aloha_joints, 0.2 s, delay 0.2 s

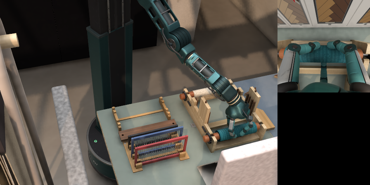R joints -2 46 30 33 -28 117, 722 32 77, 32 -13 -94, -78 -60 -18, 43, tips 0 -19 149, 16 9 150, -44 25 153. Torso joints 778. Base. Camera 1128 -937 1238, -53 49 -70, 67 75 2
[-0.036, 0.797, 0.527, 0.579, -0.496, 2.048, 0.29, 0.000, -0.019, 0.149, 0.016, 0.009, 0.150, -0.044, 0.025, 0.153, 0.778, 0.000, 0.000, 0.000]

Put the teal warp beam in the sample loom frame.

[-0.041, 0.779, 0.557, 0.550, -0.502, 2.085, 0.64, 0.000, -0.054, 0.152, 0.049, 0.029, 0.152, -0.048, 0.028, 0.152, 0.778, 0.000, 0.000, 0.000]
